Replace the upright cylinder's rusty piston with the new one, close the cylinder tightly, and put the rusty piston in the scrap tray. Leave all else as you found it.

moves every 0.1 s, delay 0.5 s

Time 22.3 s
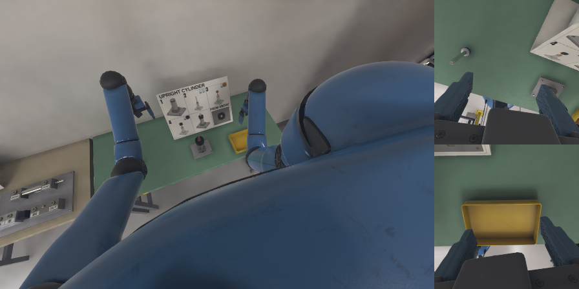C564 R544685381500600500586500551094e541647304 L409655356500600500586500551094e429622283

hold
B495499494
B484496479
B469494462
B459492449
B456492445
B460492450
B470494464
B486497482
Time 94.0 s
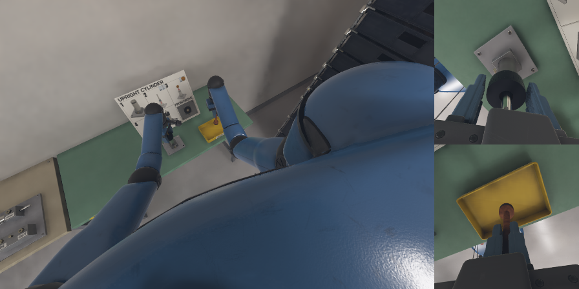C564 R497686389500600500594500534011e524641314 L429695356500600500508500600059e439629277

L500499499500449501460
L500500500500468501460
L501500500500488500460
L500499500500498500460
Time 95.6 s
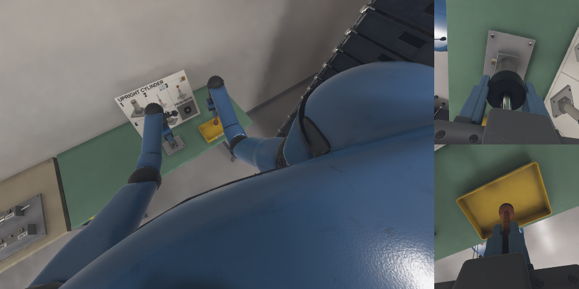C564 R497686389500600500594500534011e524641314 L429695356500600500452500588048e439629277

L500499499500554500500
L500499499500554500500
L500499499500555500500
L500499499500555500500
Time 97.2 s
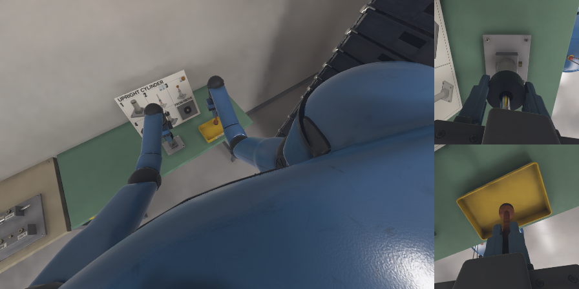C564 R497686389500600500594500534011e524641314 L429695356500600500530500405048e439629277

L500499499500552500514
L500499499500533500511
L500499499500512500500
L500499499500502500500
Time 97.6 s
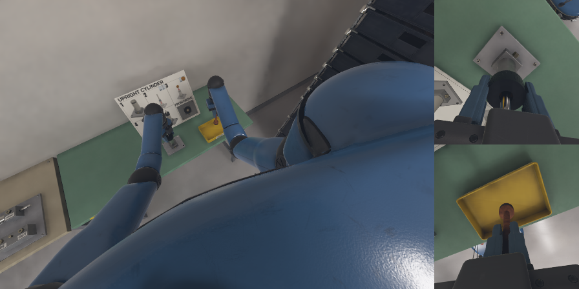C564 R497686389500600500594500534011e524641314 L429695356500600500449500414048e439629277

hold
hold
L500500500
hold
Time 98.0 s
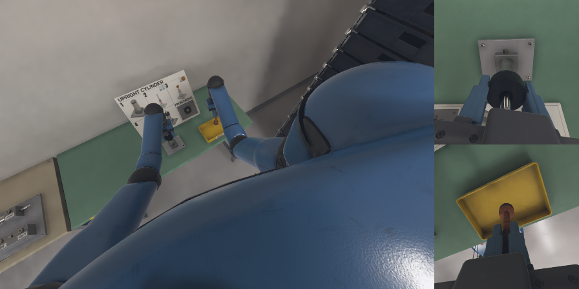C564 R497686389500600500594500534011e524641314 L429695356500600500406500466048e439629277

hold
hold
L500499500500477500500
L500499500500454500500
L500499499500446500500
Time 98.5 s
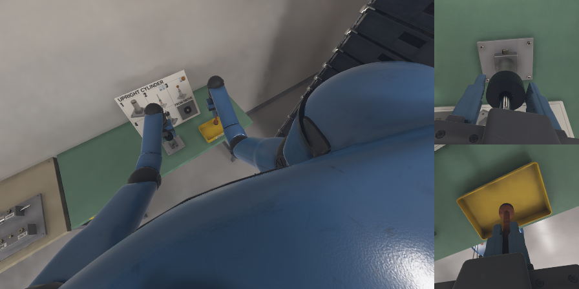C564 R497686389500600500594500534011e524641314 L429695356500600500405500468059e439629277

L500500499500446500500
L500500500500446500500
L500500500500445500500
L500499500500445500500
L501499499500446500500
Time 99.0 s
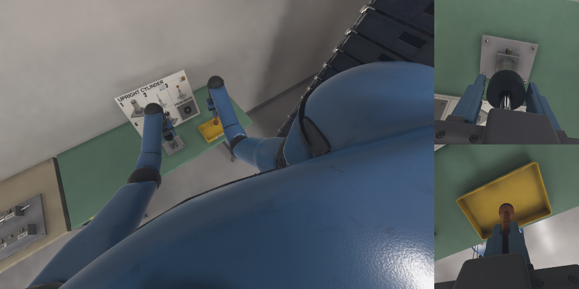C564 R497686389500600500594500534011e524641314 L429695356500600500422500438059e439629277

L501500499500445500500
L500500499500445500500
L500499500500446500500
L500499500500446500500
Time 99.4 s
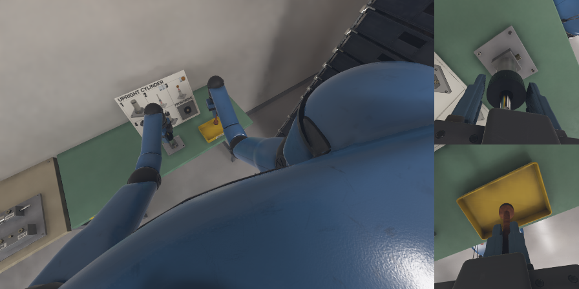C564 R497686389500600500594500534011e524641314 L429695356500600500493500400059e439629277

L500500500500445500500
L500500500500445500500
L500499500500445500500
L500499499500445500500
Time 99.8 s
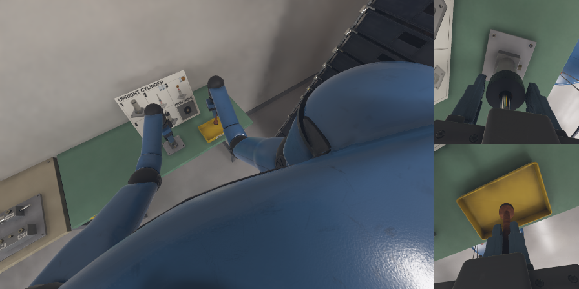C564 R497686389500600500594500534011e524641314 L429695356500600501569500428059e439630277

L500500499500445500500
L500500499500446500500
L500499500500446500500
L500499500500445500500
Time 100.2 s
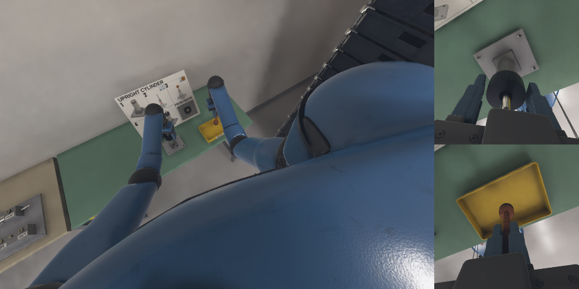C564 R497686389500600500594500534011e524641314 L429695356500600500600500503059e439629277

L500500500500445500500
L500500499500446500500
L500499499501446500500
L500499500501446500500
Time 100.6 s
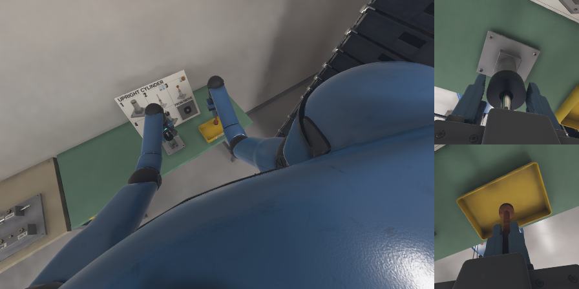C564 R497686389500600500594500534011e524641314 L429695356499600500565500576059e439629277

L500500500500446500500
L500500500500445500500
L500500499500445500500
L500499499500449500460
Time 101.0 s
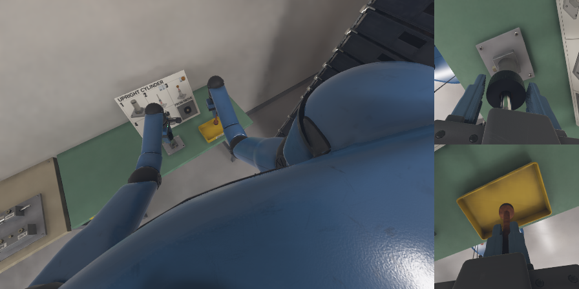C564 R497686389500600500594500534011e524641314 L429695356500600499487501599059e439629277

L500499500500468500460
L500500500500488500460
L500500499500498500460
L500500499500503500490
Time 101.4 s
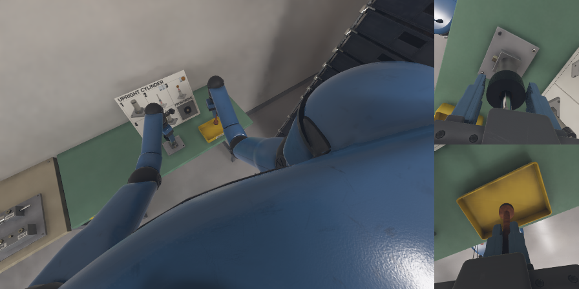C564 R497686389500600500594500534011e524641314 L429695356500600500418500557059e439629277

L500500499500523500490
L500500499500544500490
L500500499500553500500
L500500499500555500500
